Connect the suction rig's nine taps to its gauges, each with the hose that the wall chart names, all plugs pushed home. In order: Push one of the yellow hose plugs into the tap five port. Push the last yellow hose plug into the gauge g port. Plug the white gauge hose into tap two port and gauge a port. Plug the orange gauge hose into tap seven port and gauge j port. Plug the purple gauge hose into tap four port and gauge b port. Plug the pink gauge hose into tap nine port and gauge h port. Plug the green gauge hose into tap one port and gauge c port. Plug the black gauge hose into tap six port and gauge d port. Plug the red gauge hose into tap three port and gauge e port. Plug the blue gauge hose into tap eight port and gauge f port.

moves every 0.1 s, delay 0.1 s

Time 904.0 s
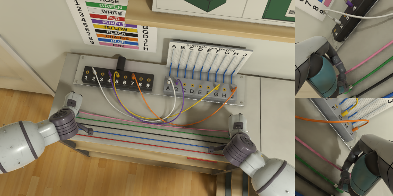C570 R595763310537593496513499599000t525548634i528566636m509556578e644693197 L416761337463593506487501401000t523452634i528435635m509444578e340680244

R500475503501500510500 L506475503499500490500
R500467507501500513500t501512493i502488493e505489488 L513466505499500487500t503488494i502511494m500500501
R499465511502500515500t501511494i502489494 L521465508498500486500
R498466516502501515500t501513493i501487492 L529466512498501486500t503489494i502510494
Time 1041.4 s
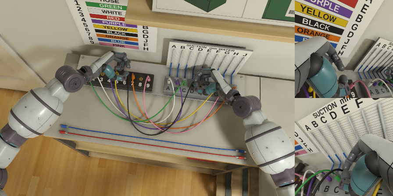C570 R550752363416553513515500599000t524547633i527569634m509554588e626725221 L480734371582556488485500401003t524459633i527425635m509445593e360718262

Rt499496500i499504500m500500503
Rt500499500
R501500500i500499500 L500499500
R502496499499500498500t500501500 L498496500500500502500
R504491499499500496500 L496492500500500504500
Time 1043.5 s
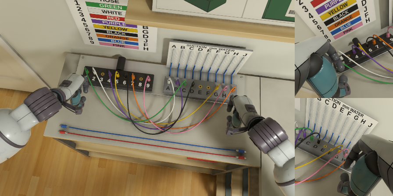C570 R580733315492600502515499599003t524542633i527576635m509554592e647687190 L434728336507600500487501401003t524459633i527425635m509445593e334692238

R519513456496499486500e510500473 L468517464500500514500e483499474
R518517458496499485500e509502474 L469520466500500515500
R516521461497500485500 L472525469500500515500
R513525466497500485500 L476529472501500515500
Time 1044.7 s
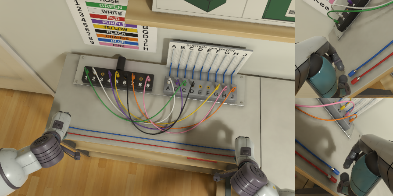C570 R594755285533594495515500599003t524542633i527576635m509554593e651693177 L410753313466594505487501401003t524459633i527425635m509445593e325697224

hold
hold
R497509500502500499500 L503509499501500501500
R495517501503500497500 L505517499503500502500
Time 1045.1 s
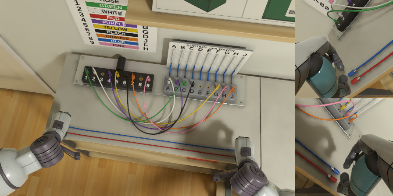C570 R594755285533594495515500599003t524542633i527576635m509554593e651692177 L409753313466594505487500401003t524459633i527425635m509445593e325697224

R495522501504500497500 L505521499504500502500
R496521500504500497500 L503520499504500501500e501503502
R497519499503500498500e498506505 L502519499503500501500
R498516500502500499500 L501516499502500501500
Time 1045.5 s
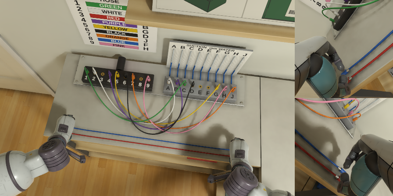C570 R592764285538593500515494599003t524542633i527576635m509554593e651696180 L411762312464593510487506401003t524459633i527425635m509445593e326699226

R499513500 L501513500
R500512500 L500512499
R500509500 L500508500
R500506500 L500506500
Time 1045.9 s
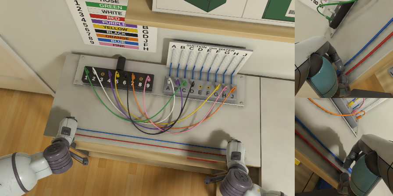C570 R592770285538592501515493599003t524542633i527576635m509554593e650697180 L411768312463592511487506401003t524459633i527425635m509445593e326700226

hold
R500502500i500499500
hold
hold
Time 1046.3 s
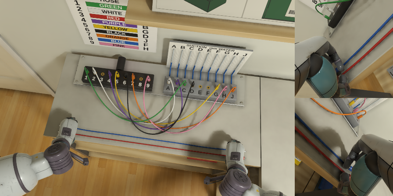C570 R592770285538592501515492599002t524542633i527575635m509554592e650698180 L412769312464592511487507401003t524459633i527425635m509445593e326701226

L500502500
Rt500499500
L500502500500500500500
hold
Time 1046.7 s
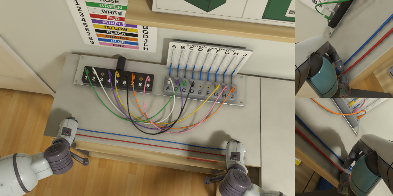C570 R592770285538592501515492599002t524542633i527575635m509554593e650698180 L412769312464592511487507401003t524459633i527425635m509445593e326701226

Rt500499501 Li500501501
hold
hold
L500503500
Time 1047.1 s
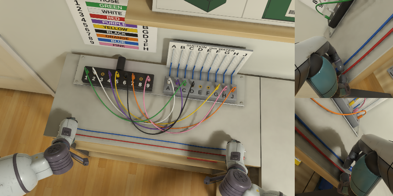C570 R592770285538592501515492599003t524541633i527575635m509554593e650698180 L412769312464592512487507401003t524459633i527425636m509445593e326701226

Rt500503500i500497500 Lt500497500i501504500
Rt500505500i500495500 Lt500495500i501505500
hold
Rt500504500i500495500 Lt500496500i500505500
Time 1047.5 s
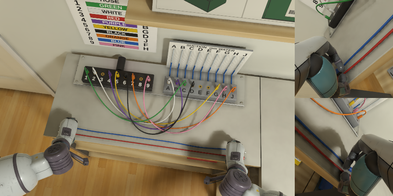C570 R592770285538592501515492599000t524545633i527572635m509554592e650698180 L412769313464592512487507401000t524455633i527429635m508445593e326701226

Rt500503500i501495500 Lt500497500i500505500
Rt500503500i501495500 Lt500497500
Rt500503500i500495500 Lt500496500i500502500
Rt500499500i500495500 Lt501493496i501507496m500500498
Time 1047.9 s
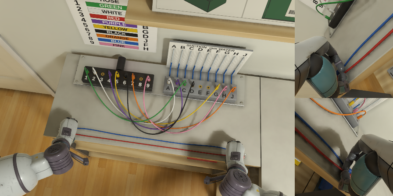C570 R592770285538592502515492599000t524548634i527568636m509554592e650698180 L412769312464593512487507401000t524452634i527431635m509446593e326701226

Ri501495499 Lt502485491i503515492m500501496
Rt501508496i502492496m500500499 Lt503479486i504521487
Rt502517491i503486491m500500496 Lt503480487m500500496
Rt503523486i504481486 Lm500500496
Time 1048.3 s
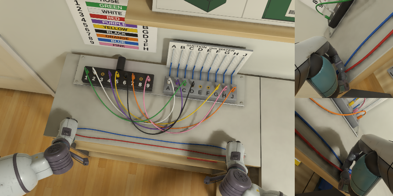C570 R592770285538592501515492599000t525547634i528566635m509554592e650697180 L412769312464593512487507401000t525451633i528433634m509446590e326701226

Rm500500496 Lm500500496
Ri504481487m500500496 Lm500500496
Rm500500496 Lm500500496
Rm500500496 Lm500500496
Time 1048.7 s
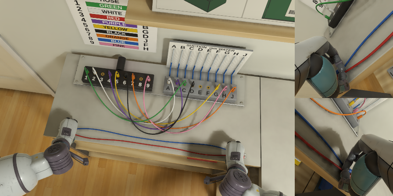C570 R592770285538592501515492599000t525549633i528566635m509554586e650698180 L412769312464593512487507401000t525451633i528433634m509446584e326701226

Rm500500496 Lm500500496
R501500499m500500496 L500500500m500499497
R501496500m500500496 L500495500m500499498
R500491500t503520488i504482489m500501497 L501490500m500498498
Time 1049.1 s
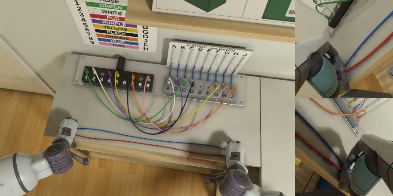C570 R592770285538592501515493599000t525548633i528566635m509554581e650697180 L412768312464593511487507401000t525451633i528434635m509445580e326701226

R499488500t502517491i503486492m500501497 L501488500t502482489i503516490
R499486500t501513493i502489494m500501497 L501487500t501486492i502513493m500499497
R498485500t501511494i502491495m500501498 L502485500t500490495i501509496
R499488500 L502487501m500500499
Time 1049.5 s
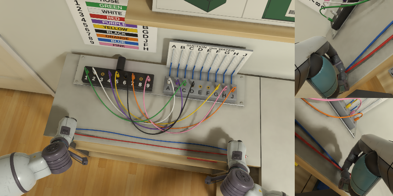C570 R592764285538592501515493599000t524548634i528566636m509556577e650696180 L412762312464592511487507401000t525451634i528433635m509444577e326699226

Rm500500501 Li502510495m500500501
R500499500i502490494 L500499500t501489494
hold
hold
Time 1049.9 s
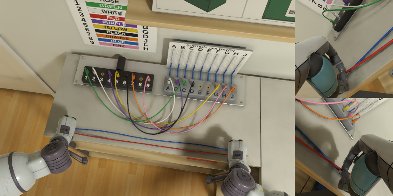C570 R592762285538592501515493599000t525548634i529566636m509556578e650696180 L412761312464592511487507401000t525451634i528433636m509444578e326699226

Lm500500501
hold
hold
hold
